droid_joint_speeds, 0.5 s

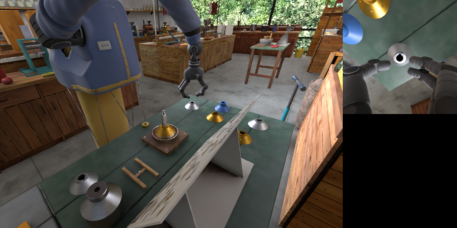R joints 114 -1 -117 111 -56 14 -27, 572 180 68, -1 -1 -100, -67 -74 1, 40, tips 0 -32 158, 15 30 160, -15 30 160. Torso joints 628. Base. Camera 977 -547 452, -53 67 -52, 80 60 -3

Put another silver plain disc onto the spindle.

[-0.04, -0.01, -0.02, -0.02, 0.01, -0.03, -0.01, 0.74, 0.000, 0.000, 0.000, 0.000, 0.000, 0.000, 0.000, 0.000, 0.000, 0.000, 0.000, 0.000, 0.000]
